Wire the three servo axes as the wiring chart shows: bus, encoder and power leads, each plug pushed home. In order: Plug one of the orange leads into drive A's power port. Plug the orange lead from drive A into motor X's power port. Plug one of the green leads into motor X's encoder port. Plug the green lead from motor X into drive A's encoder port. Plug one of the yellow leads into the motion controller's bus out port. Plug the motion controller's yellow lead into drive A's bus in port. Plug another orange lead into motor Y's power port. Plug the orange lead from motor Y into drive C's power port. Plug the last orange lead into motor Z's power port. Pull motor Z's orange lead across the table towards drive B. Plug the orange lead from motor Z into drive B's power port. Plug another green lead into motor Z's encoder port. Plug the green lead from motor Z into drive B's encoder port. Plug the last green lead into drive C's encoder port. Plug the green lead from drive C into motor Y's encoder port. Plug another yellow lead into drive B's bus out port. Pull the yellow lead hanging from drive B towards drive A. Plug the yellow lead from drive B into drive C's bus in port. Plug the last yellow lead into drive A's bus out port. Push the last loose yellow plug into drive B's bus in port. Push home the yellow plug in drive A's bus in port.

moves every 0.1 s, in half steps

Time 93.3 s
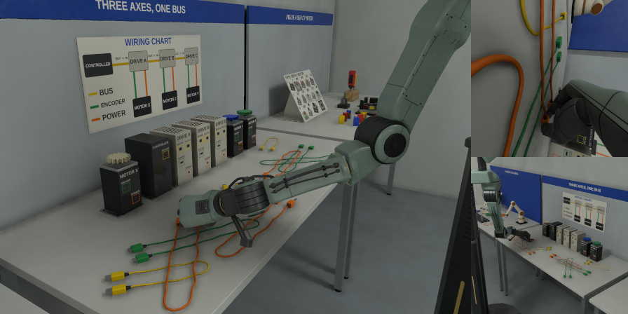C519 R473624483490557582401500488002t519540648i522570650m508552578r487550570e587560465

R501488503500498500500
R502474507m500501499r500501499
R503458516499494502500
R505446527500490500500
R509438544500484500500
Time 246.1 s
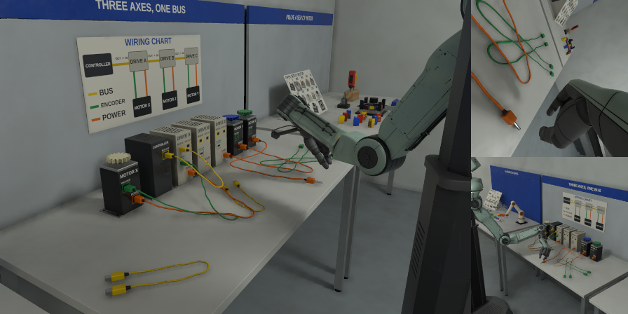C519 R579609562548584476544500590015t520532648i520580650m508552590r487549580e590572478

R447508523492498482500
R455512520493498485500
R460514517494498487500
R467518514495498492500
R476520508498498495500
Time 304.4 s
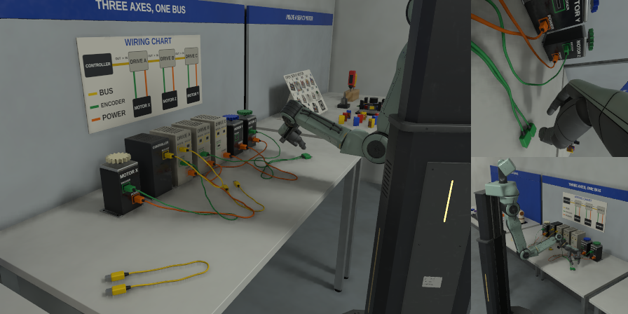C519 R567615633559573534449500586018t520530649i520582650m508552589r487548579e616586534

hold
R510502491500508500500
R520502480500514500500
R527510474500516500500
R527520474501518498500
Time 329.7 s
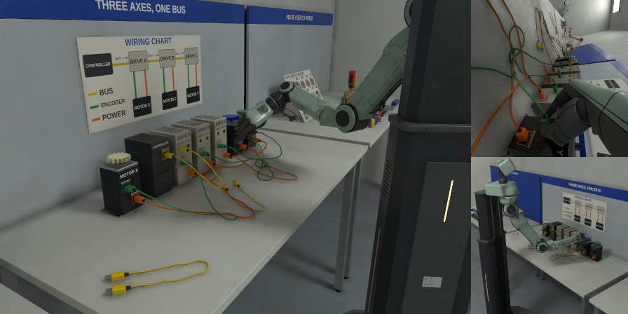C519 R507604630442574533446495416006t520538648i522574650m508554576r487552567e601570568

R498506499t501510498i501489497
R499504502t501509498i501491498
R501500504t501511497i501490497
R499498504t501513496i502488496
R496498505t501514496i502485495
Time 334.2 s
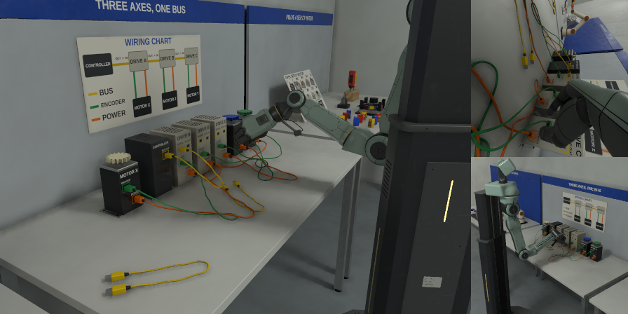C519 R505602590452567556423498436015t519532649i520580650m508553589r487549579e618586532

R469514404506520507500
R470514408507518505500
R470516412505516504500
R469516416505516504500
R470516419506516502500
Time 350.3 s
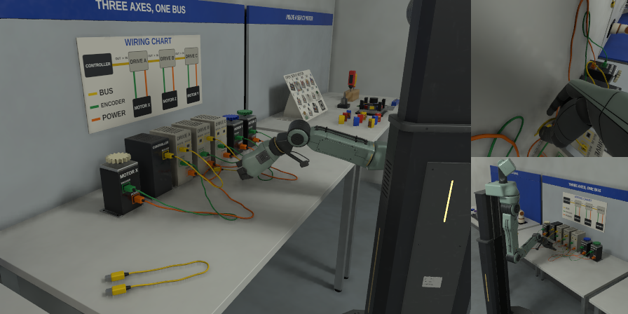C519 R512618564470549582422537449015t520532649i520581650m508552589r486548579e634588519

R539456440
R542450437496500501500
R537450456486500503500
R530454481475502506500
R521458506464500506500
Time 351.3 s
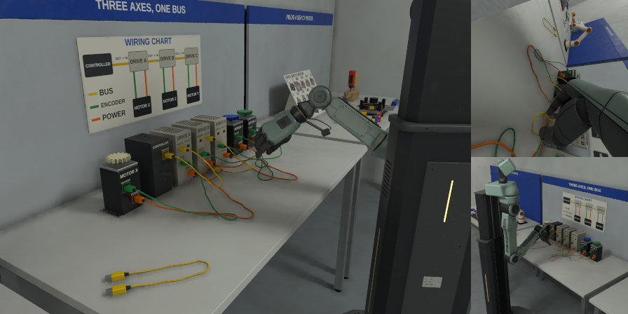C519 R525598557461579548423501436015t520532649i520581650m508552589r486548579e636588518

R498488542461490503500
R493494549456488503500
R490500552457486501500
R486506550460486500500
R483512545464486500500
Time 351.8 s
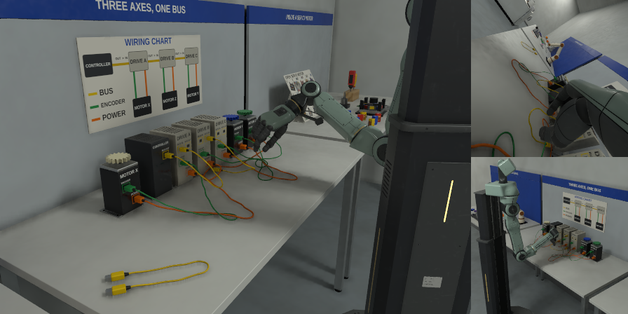C519 R522597568455589509432473432015t520532649i520581650m508552589r486548579e621587531

R482518538470488500500
R483522528478490501500
R486522516487494502500
R490516509494498500500
R497508503
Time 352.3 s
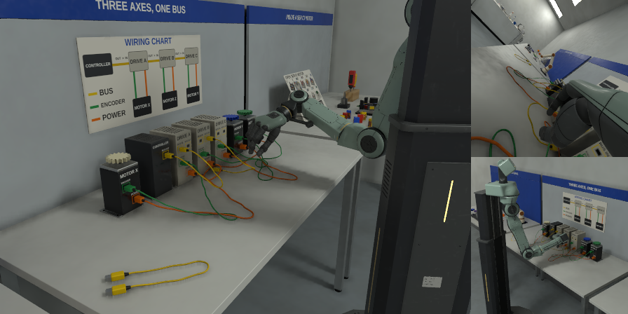C519 R518603574455588488438459433015t520532649i520581650m508552589r486548579e614584542

R500502500500500500500
hold
hold
R492514497t500503500i501496500
R484530496i500496499
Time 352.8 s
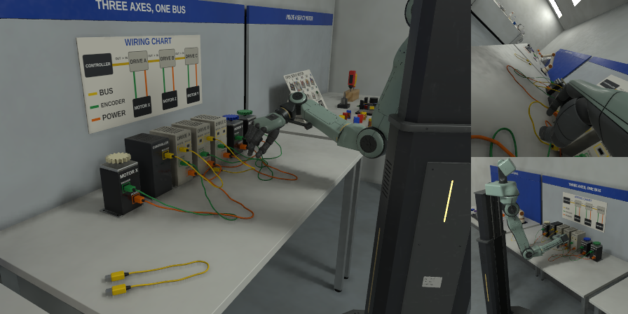C519 R517605573455588488438459433013t520533649i521579650m508552589r486548579e614584542

R477542494t501513497i502487497m500500498r500500498
R473548492t500501500i500499500m499500500r500500501
R474548490t500505499i500496499m499500500r500500499
R477542492t499495502i499505502m500500502r500500501
R483530494m500500501
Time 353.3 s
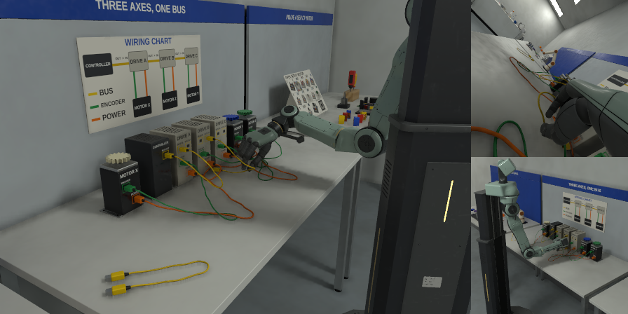C519 R510618571455588488438459433007t520538648i521575650m508552589r486548579e612583541

R488520498
R496510499t500499500i500501500
R500504500
hold
hold
Rt500502500i500498500
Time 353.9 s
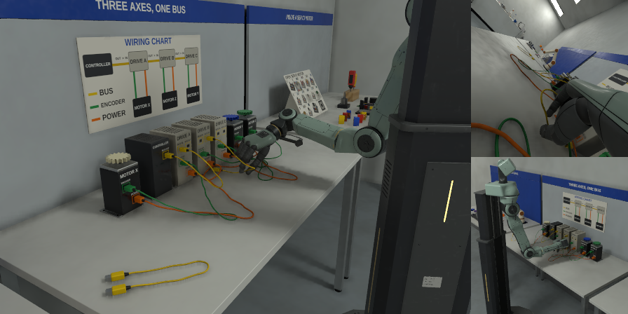C519 R509620571455588488438459433009t519536649i521576650m508552590r486548579e611583542

Rt500506500i500495500
hold
Rt500505500i501494500
Rt500505500i501495500
Rt500505500i501495500
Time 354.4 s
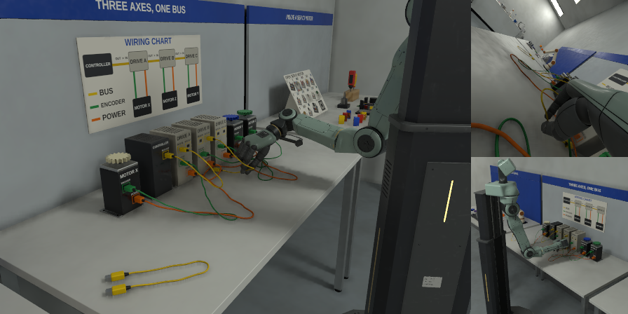C519 R509620571455588488438459433000t519544649i522568650m508552590r486548579e611583542

Rt500505500i500494500
Rt500505500i500495500
Rt500506500i501494499
Rt500507499i501493498
Ri501496499
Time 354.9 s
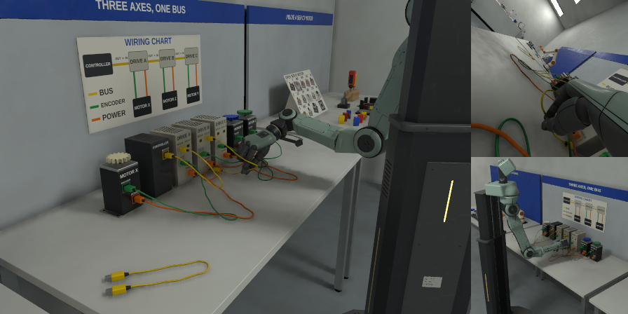C519 R509620571455588488438459433000t520547650i522565651m508552590r486548579e611583542

Rt500509497i501491497m500500499r500500499
Rt501513495i502486495m500499496r500500497
Rt501516494i503483494r500500496
Rm500500496
Rm500500496r500500497
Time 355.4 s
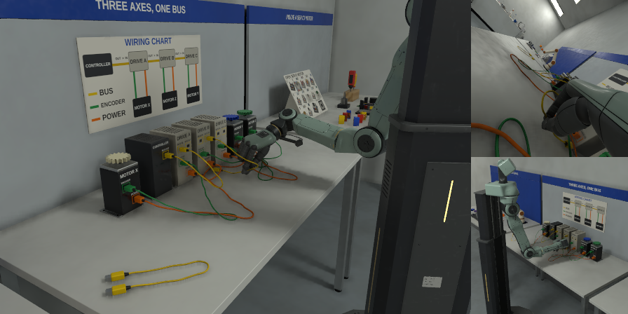C519 R509620571455588488438459433000t520548649i522563651m508552585r486548575e611583542

Rm500500496r500500497
Rm500500496r500501497
Rm501500496r500501497
Rm501500496r500501497
R501500498m500500497r500501497
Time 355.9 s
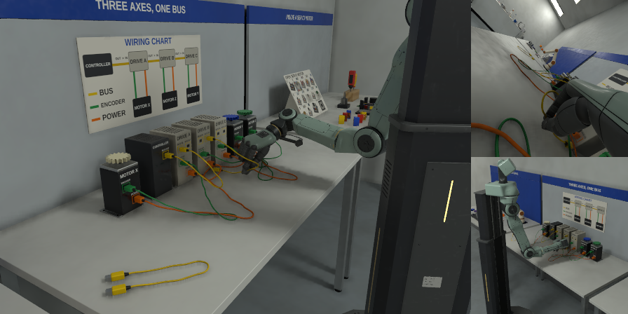C519 R509620571455588488438459433000t520548649i523563651m509552578r486550570e611583542

R509500493501504498500m500501498r500501497
R519498483499510497500m500501498r500501498
R528494470499518497500m500502498r500502498
R533490457499528496500
R529480449498538493500
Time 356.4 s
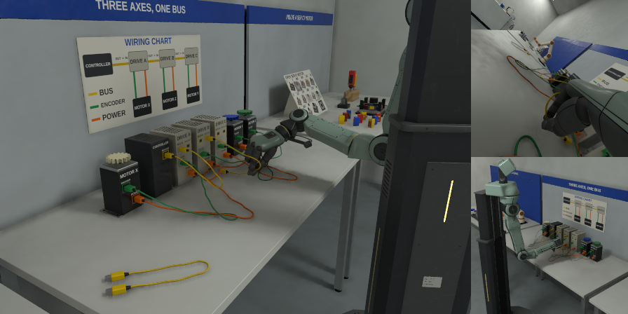C519 R515619565456590494428461443000t520548649i523563651m508554576r486552567e621587531

R523470449500542489500
R516466450498542489500
R508464454498542489500
R502464458498542489500
R499464461495540490500
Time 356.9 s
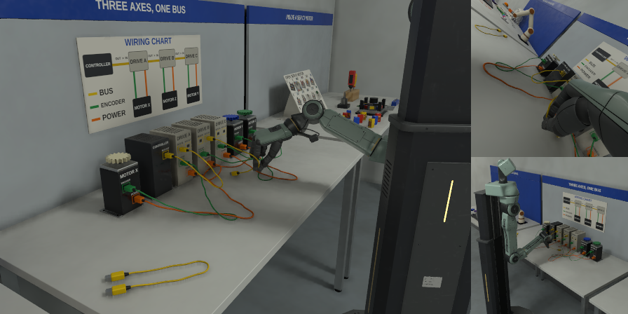C519 R519609552468594508407470478000t520548649i523563651m508554575r486552567e636588518

R498466465495540492500
R495470466496540492500
R493472468496538492500
R492474469496540492500
R490476469499542491500
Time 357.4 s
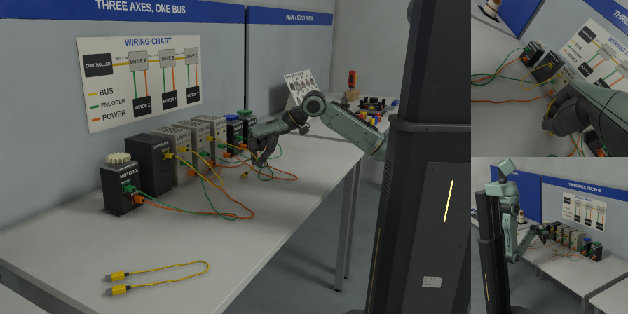C519 R518601543482597515404479520000t520548649i523563651m508554575r486552567e636588519

R488480470499544491500
R487482472501544492500
R486486476501538492500
R486490480500530494500
R490494488500524494500i502486495
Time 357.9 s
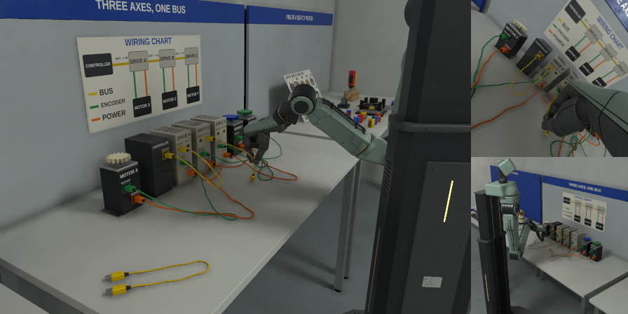C519 R515597536494598520417484553000t520548649i523563650m508554575r486552567e622587519

R493496491501518496500
R496498494501510498500
hold
hold
hold
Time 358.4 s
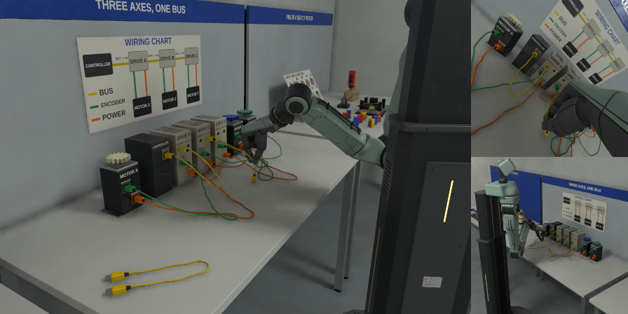C519 R514596535497598520420485558000t520548649i522563650m508554575r486552567e617587518

hold
R500496500501512498500
R501490498499524497500
R497490497498532499500
R495494496499540497500
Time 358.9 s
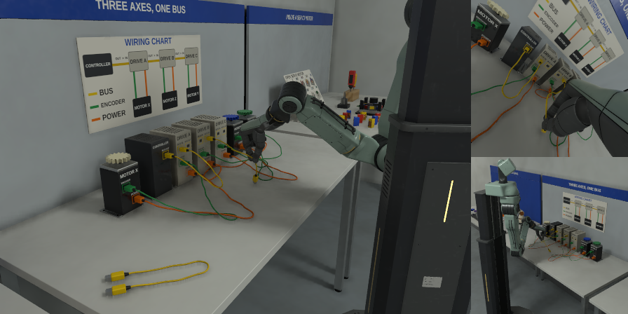C519 R514595535501598520430486571000t520548649i522563650m508554575r486552567e612586516

R491502497499544497500
R486512497498542495500
R479526499498538495500
R474536501499534496500
R473542503500526494500
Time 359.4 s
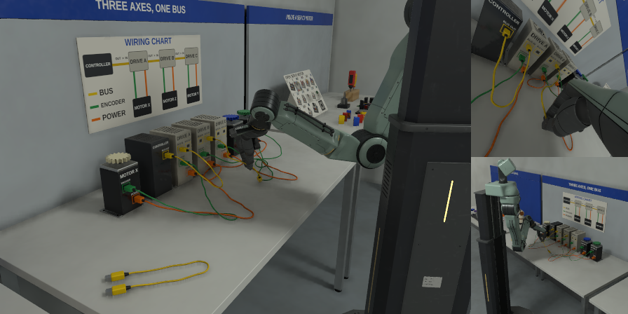C519 R509601534512598516464490593000t520548649i522563650m508554575r486552567e597581513

R470540506500518494500
R469538510499512496500
R469538514501508496500
R469536516501504496500
R468534518501504496500
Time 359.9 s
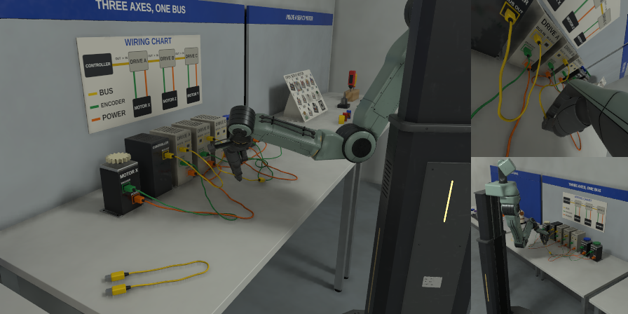C519 R501612538519597515473491596000t520548649i522563650m508554575r486552567e587577513

R470532519501504496500
R472530518501504498500
R479522516500504500500
R486514514500502500500
R493506508
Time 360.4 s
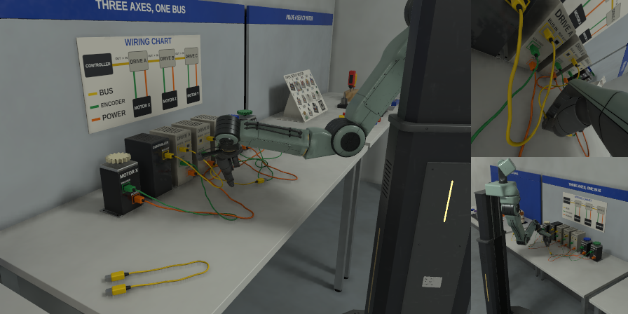C519 R495619543522596515476491597000t520548649i522563650m508554575r486552567e579573514

hold
R501500498
hold
hold
Rt501508497i501493498m500499503r500498503
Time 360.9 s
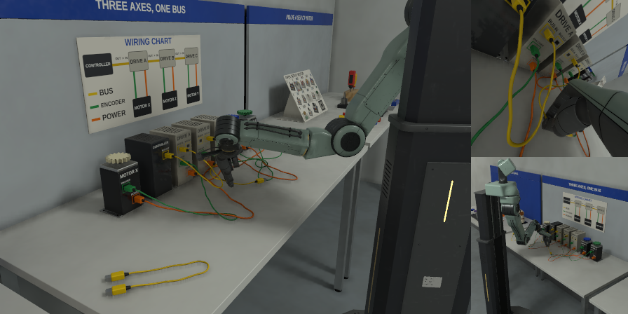C519 R495619542522596515476491597000t520548649i522563650m508554575r486552567e579573514

Rt500496499i499506500m500498509r500498506
Rt500487499i498515500m500499508r500497510
Rt501488499i498519500m500499509r500500508
Rt500490500i498516499m500500507r500499506
Rt500496500i499506499m500499504r500499503
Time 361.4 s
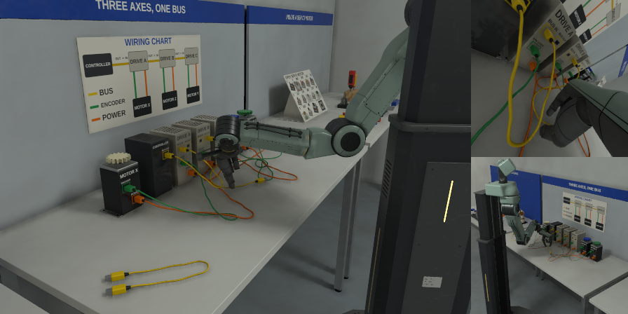C519 R495619542522596515476491597014t519534649i520581650m508552589r486549579e579573514

Ri500499499m500500502
Ri500498500
Ri500499500
R502498501
R504490501501500498500t500501500
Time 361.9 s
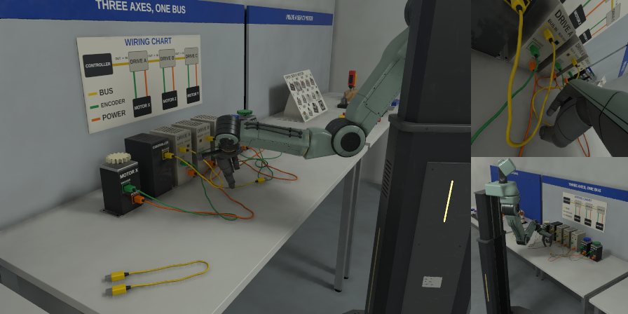C519 R495619542522596515476491597013t520533648i520579650m508552590r486548579e579573514

R509480505
R517470511500494494500
R529468519498488487500
R539472527499484480500
R545480534500482477500
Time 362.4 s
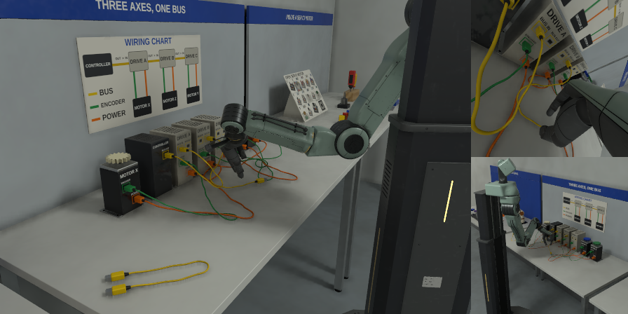C519 R503611548531593517465494594012t520534648i520579650m508552590r486548579e583575516

R541488532499482478500
R535494526501484481500
R527496519502486484500
R519498513502490488500
R510500508502496494500
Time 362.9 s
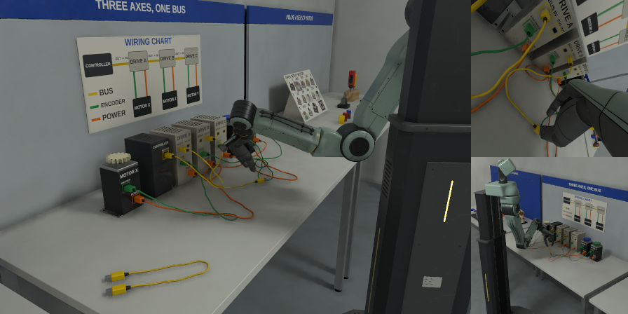C519 R511609554542588522453500588012t520534648i520579650m508552590r486548579e588578518

hold
hold
hold
R503496510503498492500t500498500i500501500
R504494523507498486500
R505502532511496481500t500499500
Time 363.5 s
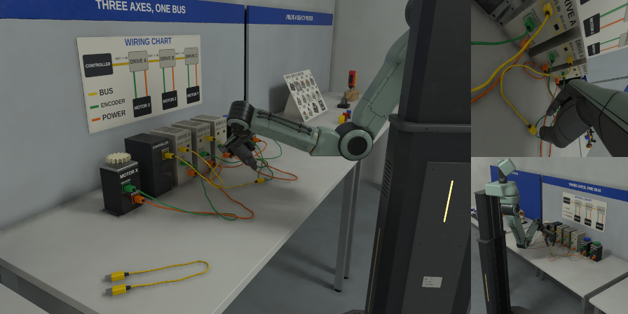C519 R512608557548584526452500588014t520532648i520580650m508552590r486548579e587577519

R508510535513496477500
R507518532511496481500
R506524525509496486500
R505526515505498491500
R502524505503500497500
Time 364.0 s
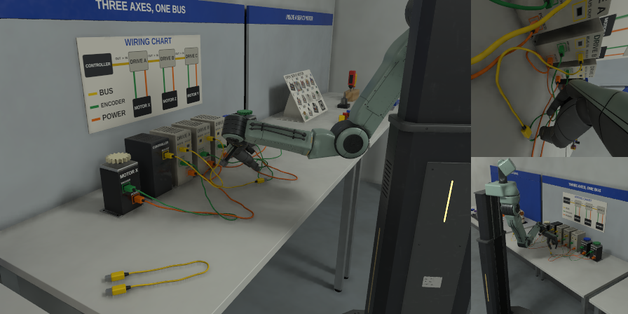C519 R515614564559573534450500587014t520533648i520580650m508552590r486548579e584576520

R499516502
hold
hold
hold
R512500491
R521502484
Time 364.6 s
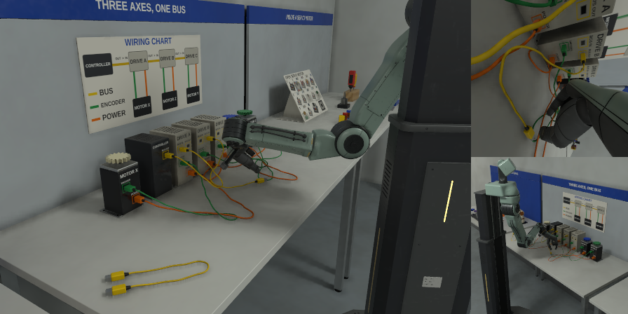C519 R515615564559573534450500587014t520533648i520580650m508552590r486548579e586576519

R523512483
R521526484
R515532488499500497500
R507532494
R503524499500500500500
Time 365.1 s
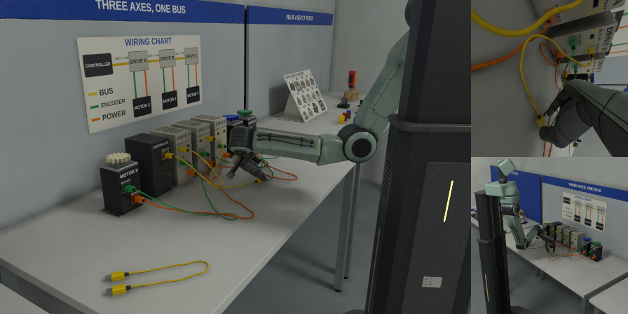C519 R520622560559573534450501586014t520533648i520580650m508552590r486548579e590579518

R502516501
R500508500
hold
hold
hold
Rt500503500i500497500
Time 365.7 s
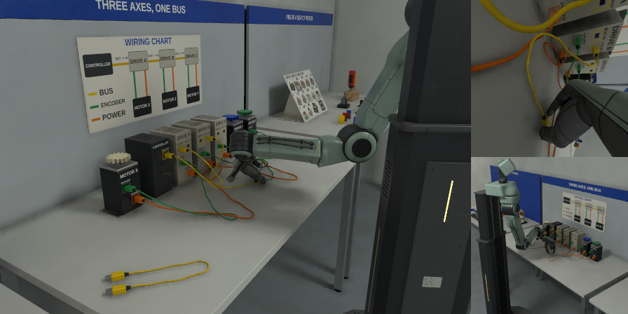C519 R520624560559573534450500586014t520533648i520580650m508552590r486548579e590579518

Rt500504500i500496500
Rt500504500i500495500
Rt500504500i501495500
Rt500503500i501495500
Rt500503500i501495500
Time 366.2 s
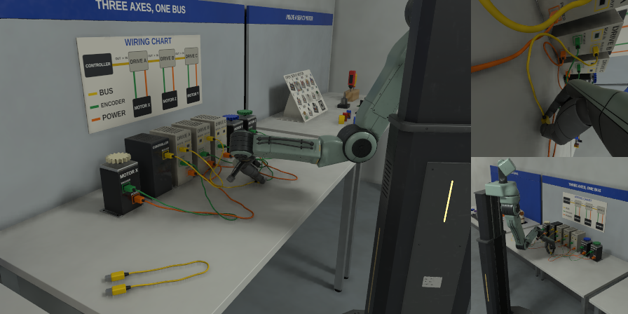C519 R520624560559573534450500586005t520538648i521573650m508552590r486548579e590579518

Rt500504500i501495500
Rt500499500i500499500
Rt500505498i501493497m500500499r500500499
Rt501512496i502487495m500500496r500500497
Rt501515495i502486495r500500496
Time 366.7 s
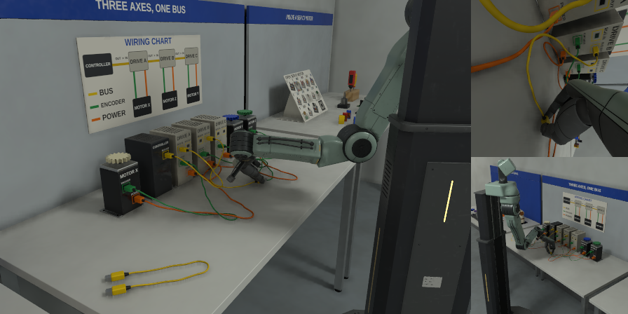C519 R520624560559573534450500586002t519540648i522570649m508552587r486548577e590579518

Rt501509498i501493498m500500496
Rt501506499i501494499m500500496r500500497
Rm500500496r500500497
Ri501494498m500500496r500501497
Rm500500496r500501497
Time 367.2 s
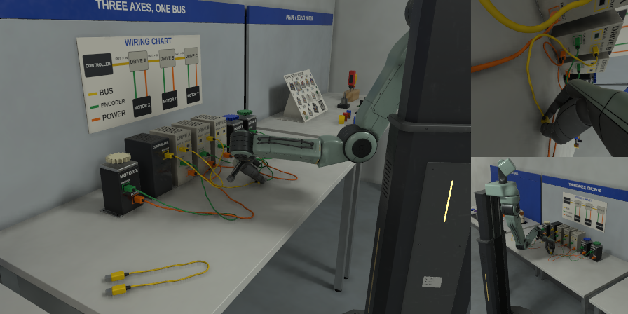C519 R520624560559573534450500586003t519539648i522570650m508552581r486549572e590579518

hold
Rt502507498m500500496r500501497
hold
hold
R500494500500498500500m500502499r500501498
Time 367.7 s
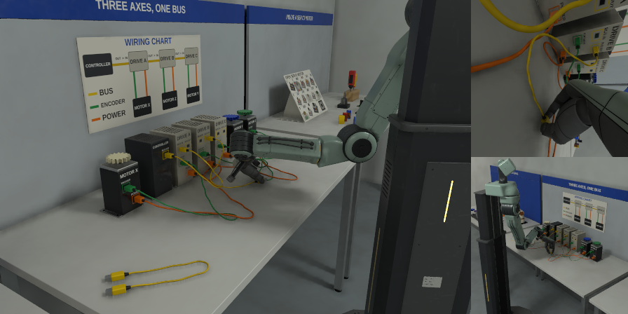C519 R520624560559573534449500586003t520540648i522571650m509552577r486550569e590579518

R499482502500496500500
R498466506500490500500
R497454509500480500500
R493446514500466500500
R491444520500454500500t501507498i501492498r500501500
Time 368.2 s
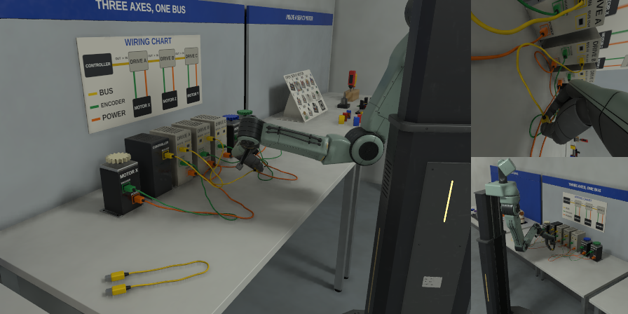C519 R518612563550573546432500574003t520540648i522571650m509554576r486551568e595581519

R488444527500444500500t501509497i501491497
R488446534500434500500t501511497i501489497
R487450536500432500500t502512497i502487496
R489456534500434500500t502514496i502486495
R490462533499438502500t502516495i503484494
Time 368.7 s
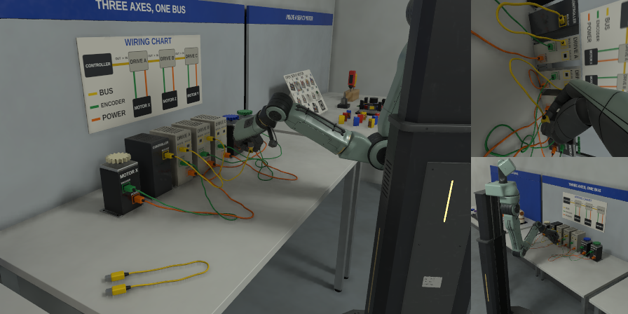C519 R513598573515574566402501521003t520541648i521570650m509554576r486552568e612586522

R488470532499444502500
R488474532501448503500
R489476530499448502500
R489478530500450500500
R488478532500452500500
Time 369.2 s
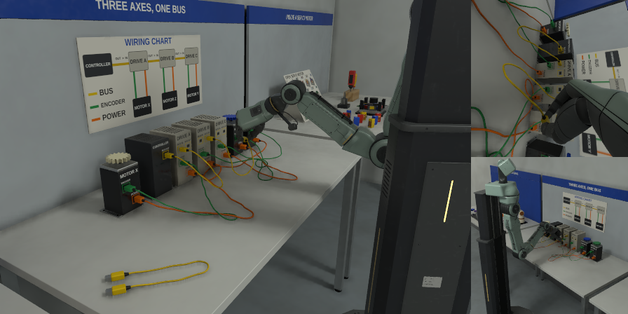C519 R508591581481573565404501471002t520541648i522570650m509554576r486552568e617587526

R486480531498452499500
R483484534498452499500
R482486536500450500500
R481488535500452500500
R479492535498454499500
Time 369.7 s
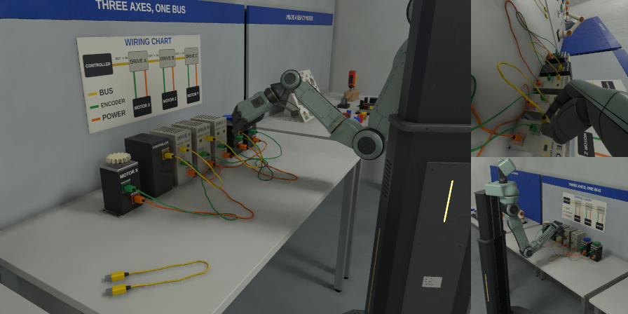C519 R502587590453573550428501431002t520541648i522570650m509554576r486552568e609584538

R478500532498460499500
R477506528498468499500
R475512523498476499500
R474518518500484500500
R478520513500490500500
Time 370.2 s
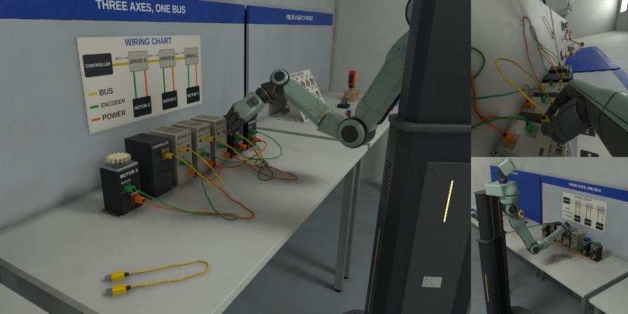C519 R495590596442574536447500415002t520541648i522570650m509554576r486552568e600578550

R483516506t503511497i501490497m500500499
R492508504t503509497i501491497
Rt502506498i500494498
R500500500
hold
hold
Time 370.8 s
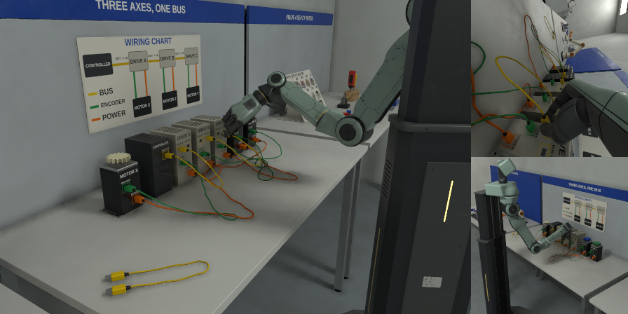C519 R493592597442574535448500415003t521540648i521571650m509554575r486552568e598577551

R495500502500498500500
R491500507499496497500
R488500509
R486500508500498500500
R489500507
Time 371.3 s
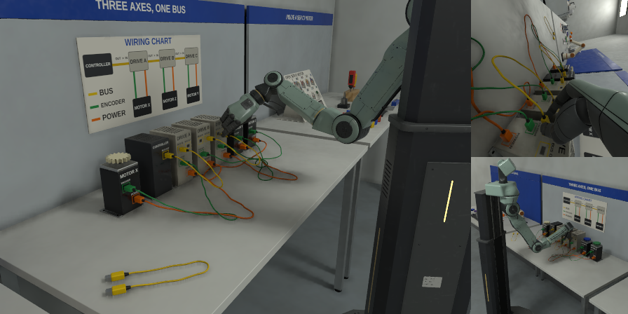C519 R491592598442574533450500413003t521540648i521571650m509554575r486552568e596575553

R492498505
R495500502
R495500502
R494500504
R496500505i501493498
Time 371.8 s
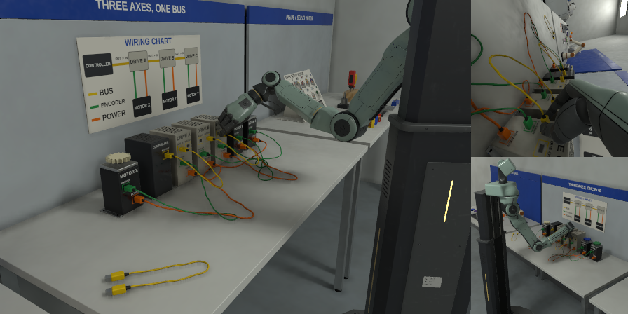C519 R489592599442574533450500413003t521540648i521571650m509554575r486552568e594574555

R496500505t500509498i502491497
Rt500511497i502489496
Rt500512497i502487496
Rt500514496i502486495
Rt501519494i503482493m500500501
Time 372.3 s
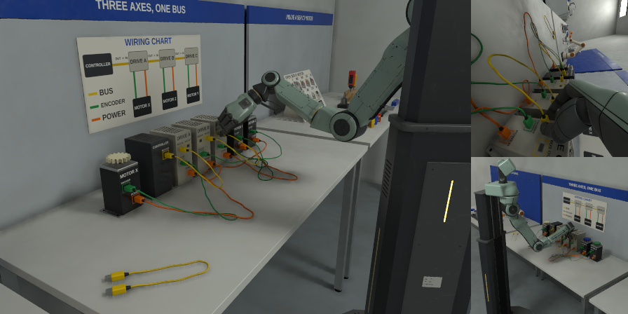C519 R489592600442574533450500413003t521540648i522570650m509554575r486552568e594574555

R494502504t501526490i504474489
R492502505t502527489i505473488
R489500507t501527489
R486502508i500473487
R484500509505498498500
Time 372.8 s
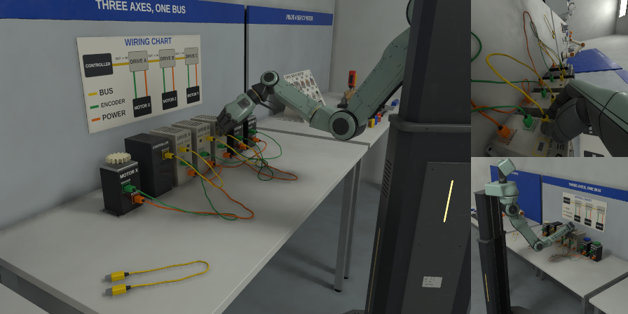C519 R488592600442575533450500413002t521541648i522570649m509554576r486552568e593573556

R483500511508496496500
R482500515497496503500
R484502515488498509500
R484502513497500503500
R481502510510500497500
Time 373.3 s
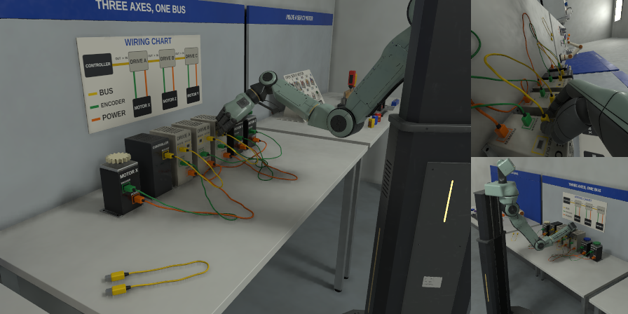C519 R487592601441575530453498412001t522542647i523570650m509554576r486552568e591571558

R479502510510500497500
R481502510504500499500
hold
hold
R488504509499502502500t500515495i502484494
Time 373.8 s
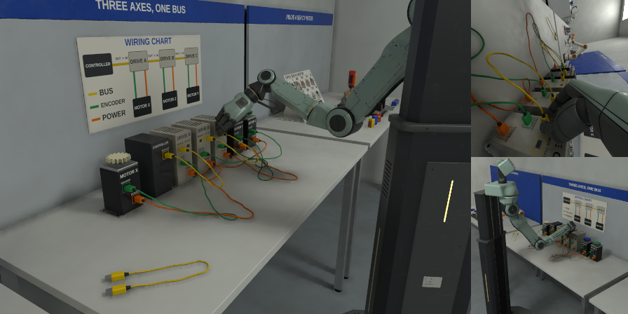C519 R486592601442575533453502412001t523542647i523570649m509554576r486552568e591571557

R494502504499504504500t500501500i500498500
R499502502499506504500t500499500i500501500
R502502501
R503502499497502501500t500500499i500500499
Rt500499500i500500499
